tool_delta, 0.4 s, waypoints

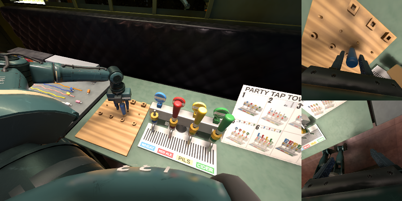R 460 201 -35, 0 100 0, 85 0 -52, 110. L -155 500 446, 0 100 0, 100 0 4, 44. Base. Head 32 45. Camera 585, 0 71 71, 100 0 0

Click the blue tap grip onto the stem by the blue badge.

R500500500 L500500500500500500457 B500500500 E500500
